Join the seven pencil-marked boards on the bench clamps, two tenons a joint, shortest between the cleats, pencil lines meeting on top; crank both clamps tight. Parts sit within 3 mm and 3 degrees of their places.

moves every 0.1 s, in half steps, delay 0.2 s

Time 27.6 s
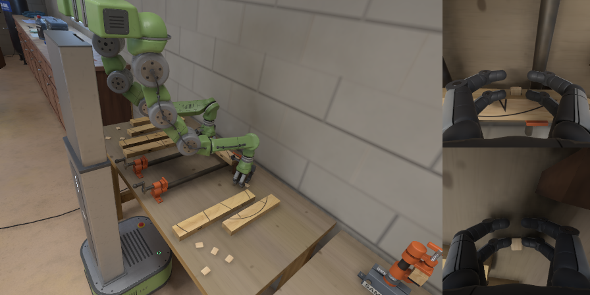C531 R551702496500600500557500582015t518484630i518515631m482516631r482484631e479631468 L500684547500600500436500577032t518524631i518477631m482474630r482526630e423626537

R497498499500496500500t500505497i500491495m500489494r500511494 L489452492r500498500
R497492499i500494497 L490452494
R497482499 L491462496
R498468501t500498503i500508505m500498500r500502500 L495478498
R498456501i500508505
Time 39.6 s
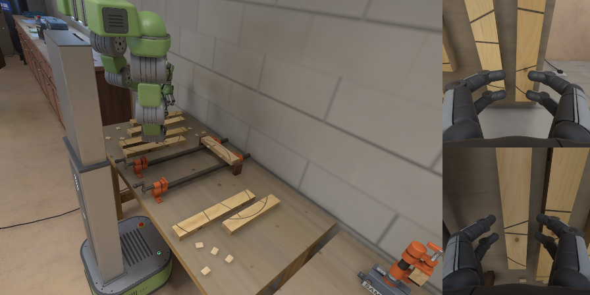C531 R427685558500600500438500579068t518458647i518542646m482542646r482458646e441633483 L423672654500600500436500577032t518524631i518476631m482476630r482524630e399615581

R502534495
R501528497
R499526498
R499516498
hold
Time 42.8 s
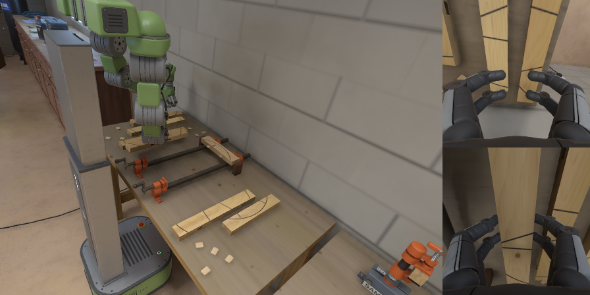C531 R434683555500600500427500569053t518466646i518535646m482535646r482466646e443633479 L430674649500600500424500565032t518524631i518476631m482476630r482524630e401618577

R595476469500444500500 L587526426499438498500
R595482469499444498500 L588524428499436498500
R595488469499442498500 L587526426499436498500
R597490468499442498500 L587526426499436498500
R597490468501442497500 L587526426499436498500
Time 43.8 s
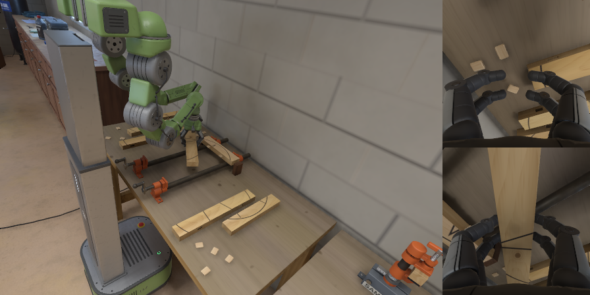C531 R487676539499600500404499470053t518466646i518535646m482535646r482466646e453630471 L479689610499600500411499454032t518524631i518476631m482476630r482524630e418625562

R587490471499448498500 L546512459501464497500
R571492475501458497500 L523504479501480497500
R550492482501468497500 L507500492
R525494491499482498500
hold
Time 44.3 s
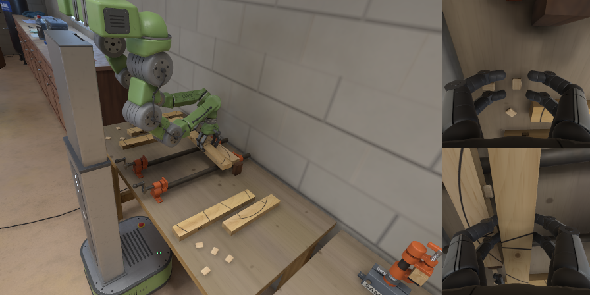C531 R505676533500600500421500438053t518466646i518535646m482535646r482466646e458627473 L488692603500600500423500436032t518524631i518476631m482476630r482524630e423623559

L496498500
hold
hold
hold
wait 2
R496494500 L496498500
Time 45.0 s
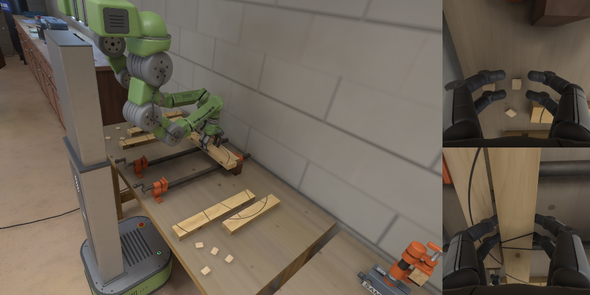C531 R506675533500600499423500436052t518466646i518535646m482535646r482466646e459626473 L487692603500600500423500436032t518524631i518476631m482476630r482524630e423624559

hold
R497496499
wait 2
R493508495 L500514496500502500500
R485518490 L500530496500504500500
R485524490 L499536494500506500500
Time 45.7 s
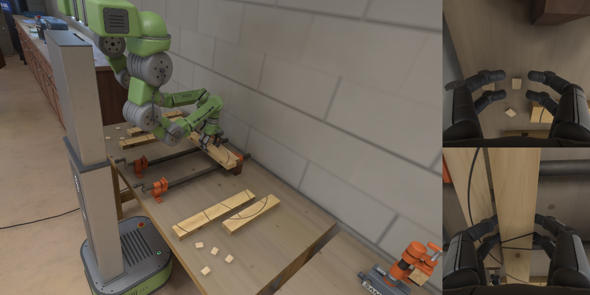C531 R505675533500600499423500436052t518466646i518535646m482535646r482466646e459627473 L487692603500600500423501436032t518524631i518476631m482476630r482524630e423624559

R492522493502500499500 L500532496
R495520496 L498528496500502500500
R496516497 L499520498
R498508501 L497510499
hold
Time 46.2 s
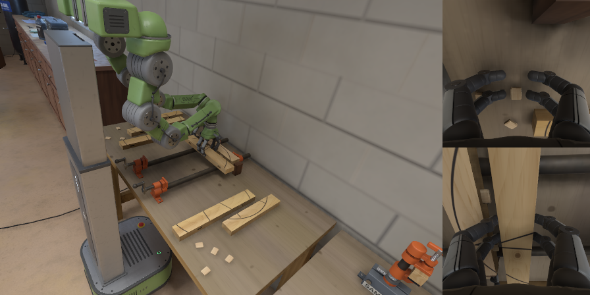C531 R503682532500600500423500436053t518466646i518535646m482535646r482466646e457629470 L487701602500600500421500438032t518524631i518476631m482476630r482524630e424623560

R498500496
L499498498
R498500496500500500500
hold
hold
Rt500506499i500490498m500490498r500510498 L497498499500502500500t500495500i500505500m500505500r500495500
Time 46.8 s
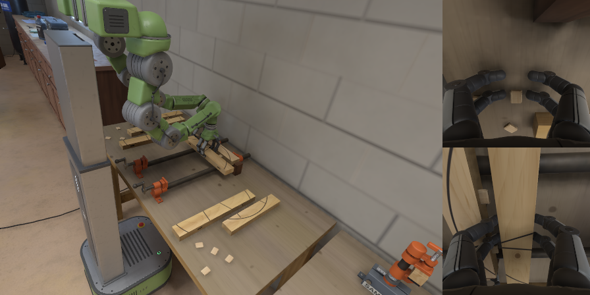C531 R503683532500600500423500436052t518466646i518534646m482535646r482466646e457629471 L487702602500600500421500438032t518524631i518476631m482476630r482524630e424623560

R497500499501500497500t500499500i500499500m500499500r500501500 Lt500490500m500510500r500490500
R497500499503500496500i500501500m500501500r500499500 L498498496500504500500i500505500m500505500r500495500
R499500498503500496500t500499500i500502500m500502500r500499500 L498498496t500498500i500505500m500505500r500495500
R499498498503500496500t500499500i500502500m500502500r500499500 L499498498500504500500t500500499i500505500m500503500r500497500
R497498499503500496500t500498500i500503500m500503500r500498500 Lt500499500
R496498497504500495500t500496500i500504500m500504500r500495500 L497498499500504500500t500501499i500502499m500502499r500498499
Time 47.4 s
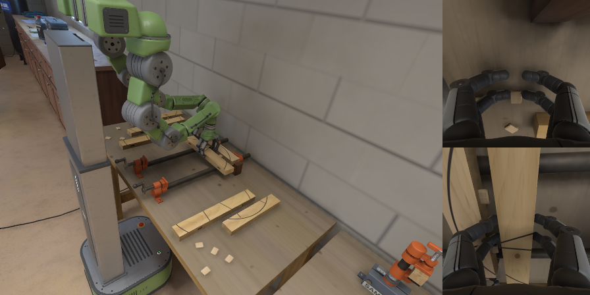C531 R503683532502600501423502436057t518464646i518537646m482537646r482464646e456630469 L487702602500600500420500440018t518516631i518483631m482484630r482517630e424623560

R496496497506500494500r500496500 L496498497t500499498i500504497m500505497r500495497
R496494497507500492500 L496498497500504500500t500498498i500505496m500507496r500493496
R496492497509500488500 Li500505497m500508496r500492496
R495492496514500483500 L499490498t500498499i500504498m500509495r500491495
R495490496518500479500 L499482498t500498499i500503499r500490495
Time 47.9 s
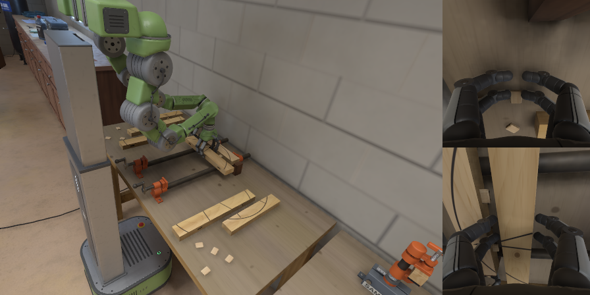C531 R503682532507600506423509436065t518460646i518540646m482540646r482460646e452631465 L487702602500600500418500443010t518515629i518489628m482484631r482516631e424624560

R498490496516500480500 L499468498t500498499i500503499m500510495
R500492500512500484500 L497458499
R506496506507500492500 L499454498t500502503i500494504m500502500r500498500
R512500509 L498460501t500502503r500497500
R516500512502500499500 L500476500
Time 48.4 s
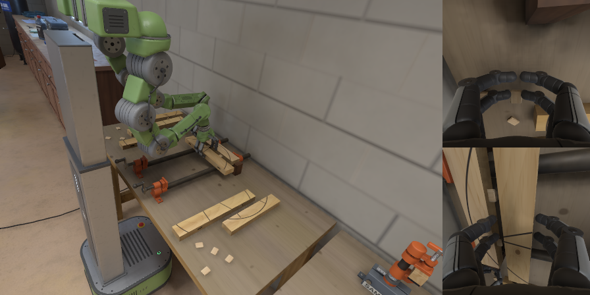C531 R503680532522596518426529439065t518460646i518541646m482541646r482459646e447633457 L487695602500600500418500443004t518512628i518493626m482484631r482516631e423624559

R516498512 L500492500500500500500m500503499
R514498513 Lr500497499
R513500511 Lm500504499
R512498509i500498501m500498501 Lr500496498
R512498509i500497501m500497501
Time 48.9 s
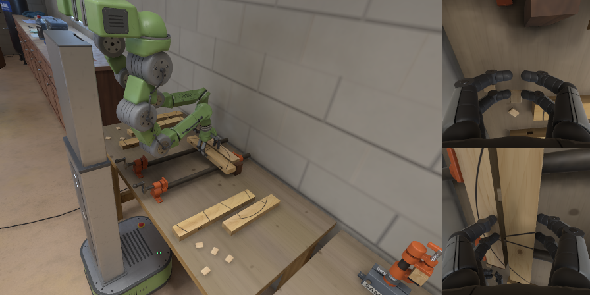C531 R507680535523596519426530439067t518460646i518542646m482542646r482459646e449633461 L487691602500600500418500443012t518514631i518486630m482484631r482516632e423624559

R508500507 Lm500505498r500495498
R502498504500500500500i500496500m500496500
R493490495498500501500 Lr500495497
R486482487496500505500i500495500m500495500 Lm500505497r500494497
R487472489486500517500 Lm500506497
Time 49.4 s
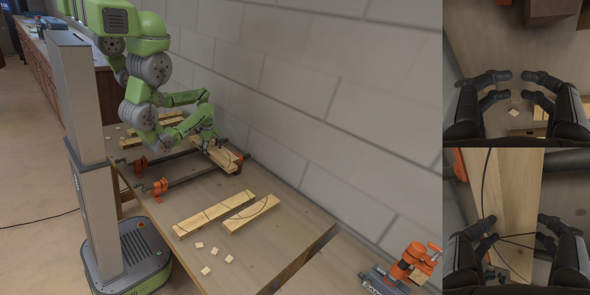C531 R509680536522596519426529439067t518460646i518543647m482543647r482459646e450633463 L487691602500600500418500443012t518514631i518486630m482484632r482516632e423624559

R494464494477500528500i500501500m500501500
R500462500475500529500 Lm500506496
R501470502479500525500 Lm500507496r500493496
R498482501488500516500
hold
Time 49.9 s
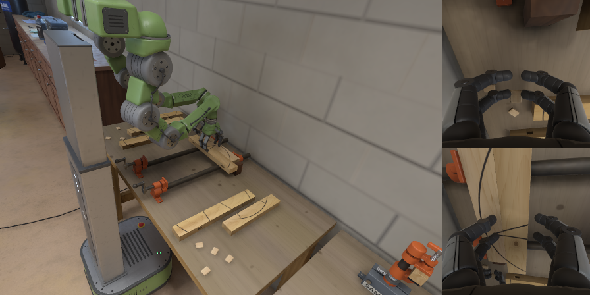C531 R507672535505600504423506436064t518460646i518540647m482540647r482459646e459626473 L487691602500600500418500443012t518514631i518486630m482484631r482516632e423624559

L496496497m500508496r500492496
hold
hold
Lm500509495r500491495
hold
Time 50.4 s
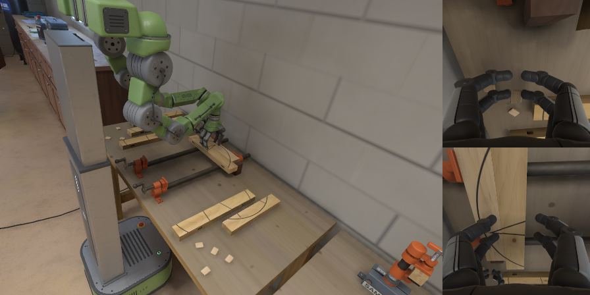C531 R506671535500600500423500436065t518460646i518540647m482540647r482459646e460625475 L487691602500600500418500443012t518514631i518486630m482484631r482516631e423624559

hold
hold
Lm500510494r500490494
Rt500495502i500505501m500505501r500495502
Rt500484503i500516502m500516502r500484503
Rt500475502i500526501m500526501r500474501 Lm500511494r500489494
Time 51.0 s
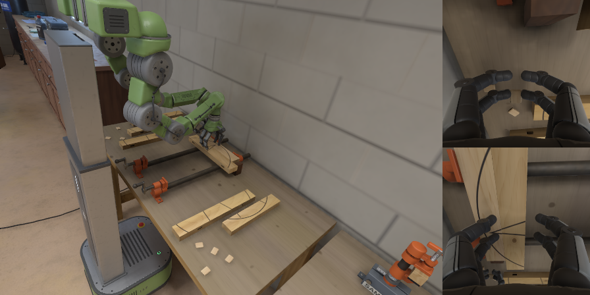C531 R506671535500600500423500436065t518459646i518541647m482541647r482459646e460625475 L487691602500600500418500443012t518514631i518486630m482484631r482516631e423624559

Rt500477499i500527498m500527498r500474498
Rt500482497r500482497
Ri500509498m500509498 Lm500512494
Lr500488493
Rt500499500
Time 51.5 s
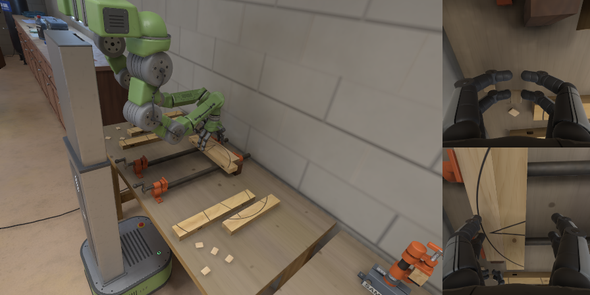C531 R506671535500600500423500436126t518428647i518572647m482572647r482428647e460625475 L487691602500600500418500443012t518514631i518486630m482484631r482516631e423624559

Lm500512493
R501498497500502500500t500506500i500497500m500497500r500503500 L498496496500502500500t500498500i500502500m500507496r500493496
R508500485500514500500t500511500i500491500m500491500r500509500 L492488481500514500500t500495500i500505500m500503498r500497498
R515502469500528500500t500511500i500488500m500488500r500512500 L485476460500530500500m500501499r500499499
R525504450500546500500t500509500i500488500m500489500r500511500 L477462435500548500500t500496500i500505500
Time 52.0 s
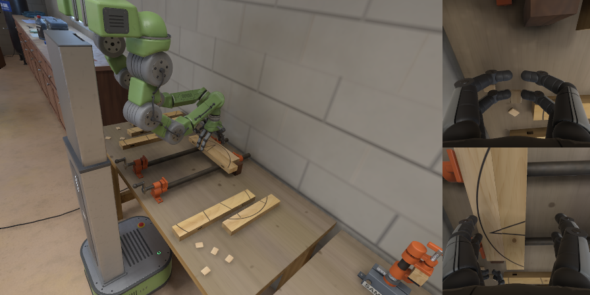C531 R507671534500600500421500439122t518432647i518570647m482570647r482431647e460625474 L487690601500600500416500446008t518512631i518488630m482484631r482516631e422624558

R533504435500560500500t500507500i500489500m500489500r500511500 L471452416500562500500t500497500i500505500
R540504426500568500500t500505500i500489500m500489500r500511500 L468452406500570500500t500497500i500505500
R541506424500570500500t500505500i500488500m500489500r500511500 L467460402500572500500t500497500r500499500
R542506425498570501500t500506499i500488499m500488499r500511499 L467472402499574503500t500496500
R542506425497570499500t500507500i500488494m500488495r500512494 L466484403499574503500t500500498i500503497m500504498r500496498
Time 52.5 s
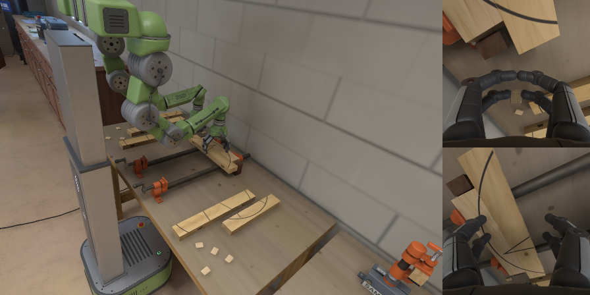C531 R516672518500600501401500487091t518444647i518551647m482552647r482449647e459628468 L480679580501600501400501497000t518507631i518494631m482484631r482516631e411629546

R540506426499572498500t500508500i500488489m500488490r500512490 L467492404498574501500t500500498i500503497
R537506425499572498500t500509499i500488486m500487486r500513486 L467500404498574501500
R530504425498570501500t500509495i500489490m500489489r500511490 L468512406498570501500
R525504423498570501500t500509491i500490495m500490494r500510494 L471526416498564501500
R522506422499572498500t500509488i500498498m500498498r500502498 L477538440500548500500
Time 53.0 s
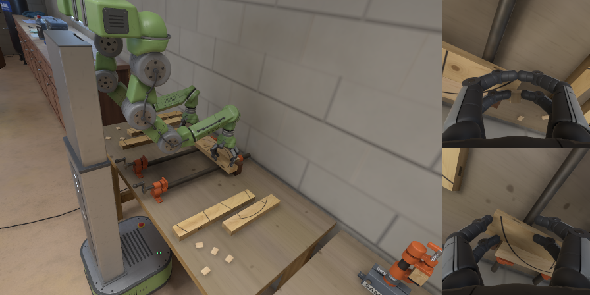C531 R526674500500600501410500544061t518456646i518532634m482533635r482467634e460630463 L472677558501600500416500554000t518508630i518495630m482484631r482516631e398631536

R523506424499572498500t500511489i500496499m500496499r500503499 L485542463500528500500
R521508425498570501500t500509493r500503500 L493528483498512501500
R520508423498570501500t500508497m500497500r500503500 L497510495
R515510422497572499500t500497502i500497499m500497499r500503499
R510512422499572498500t500502499i500493498m500493498r500507498
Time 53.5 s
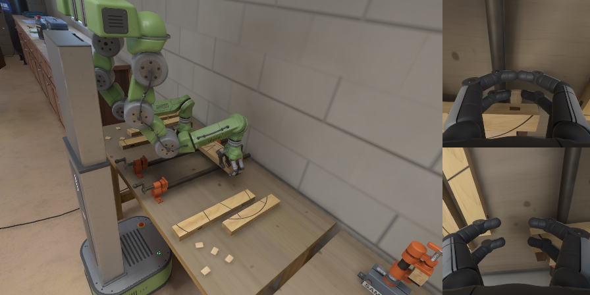C531 R532676480499600501455499589038t518472631i518525631m482525631r482474631e460632460 L468685546500600500436500577000t518508630i518495630m482484631r482516631e393633534

R503514421499572498500t500501499i500499500m500499500r500501500
R498514421500572500500t500506497i500496499m500496499r500504499
R497514422498570501500t500503500i500503501m500503501r500497501
R496516420498570501500
R496514420497572499500
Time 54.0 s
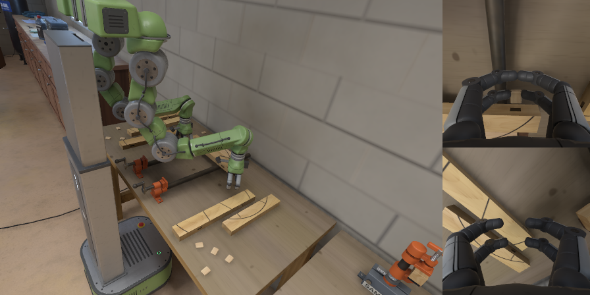C531 R534680460500600501518499598029t518475630i518521630m482521630r482479630e459634456 L468685546500600500436500577000t518508630i518495630m482484631r482516631e393633534

R496514420497572499500
R496514420500572500500
R493516420500570500500
R487514421497570499500
R481514419497572499500
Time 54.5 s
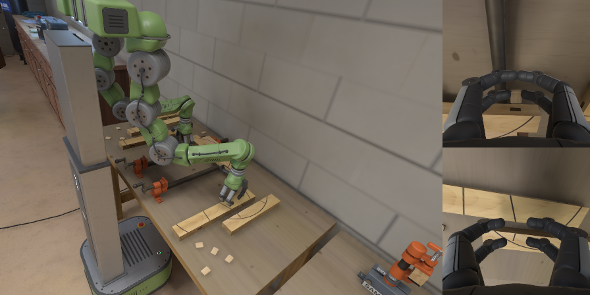C531 R533684439500600501574500567031t518476631i518524630m482524630r482476631e459636453 L468685546500600500436500577000t518508630i518495630m482484631r482516631e393633534

R477514419498572501500
R474514418500572500500
R472514419500570500500
R472514418497570499500
R473514421497570499500
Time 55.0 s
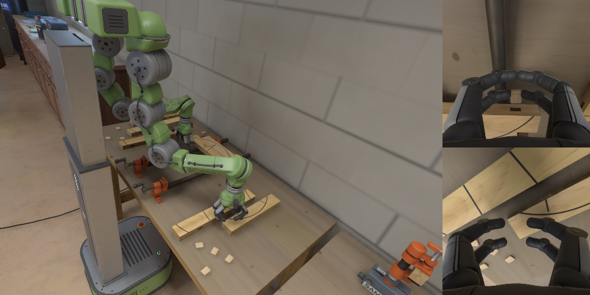C531 R529688417500600501600500509031t518476631i518524630m482524630r482476631e460637449 L468685546500600500436500577000t518508630i518495630m482484631r482516631e393633534

R474512426498566501500
R479510441498552501500
R485506456498538501500
R490502478500522500500
R493500492
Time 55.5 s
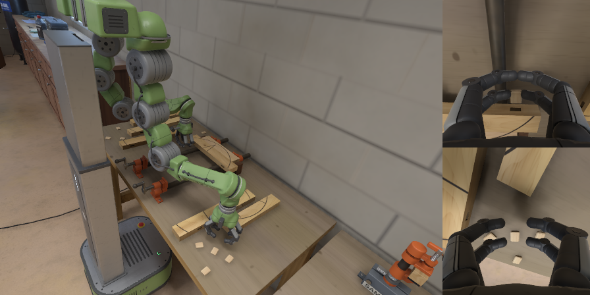C531 R523692399500600500589500455031t518476631i518524630m482524630r482476631e462636444 L468685546500600500436500577000t518508630i518495630m482484631r482516631e393633534

hold
hold
hold
hold
R498498501 L498500501
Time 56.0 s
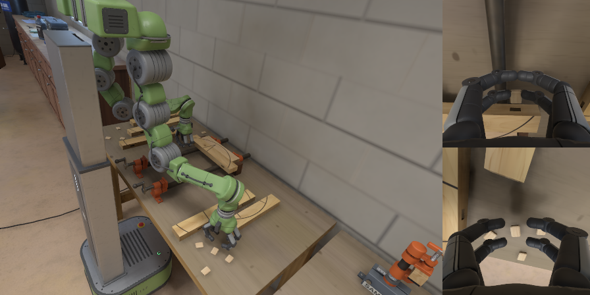C531 R522692397500600501586501450031t518476631i518524630m482524630r482476631e462636444 L468686546500600500436500577000t518508630i518495630m482484631r482516631e393633534

hold
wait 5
R497514504499494498500 L507500510
R495528507499488498500 L516502517
R493536508500488500500 L518502517
R496532505500492500500 L515500515
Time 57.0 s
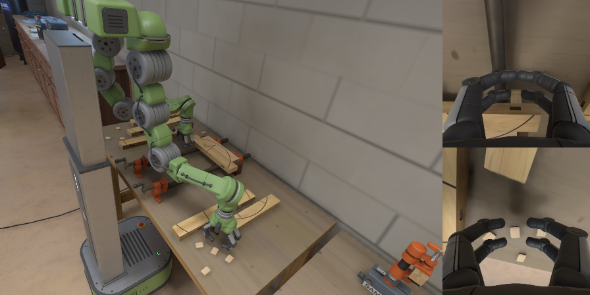C531 R522696398500600500589500454031t518476631i518524630m482524630r482476631e461637444 L471686548500600500436500577000t518508630i518495630m482484631r482516631e395633535

R497526504 L510496510
R498520501499498498500 L506494506
L501498502
L498502501
R498498501 L498504501
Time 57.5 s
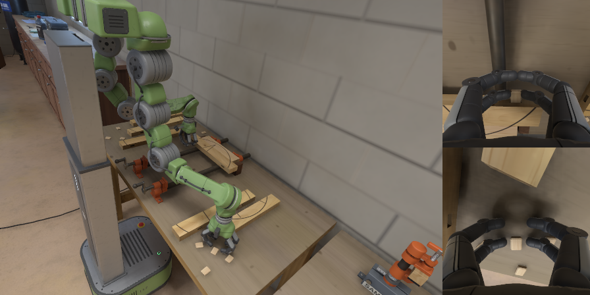C531 R522702398500600500590500457031t518476631i518524630m482524630r482476631e460637445 L473686550500600500436500577000t518508630i518495630m482484631r482516631e398633535

hold
L499500503
L499496503
L499496503
L502498504
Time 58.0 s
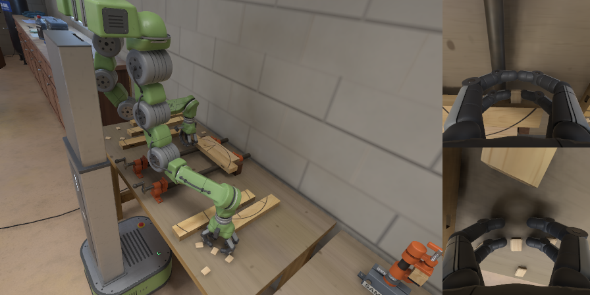C531 R522702399500600500590500457031t518476631i518524630m482524630r482476631e460638445 L473686551500600500436500577000t518508630i518495630m482484631r482516631e398633535

L506498506
L507498508
L507500510
L507500510
L506498506
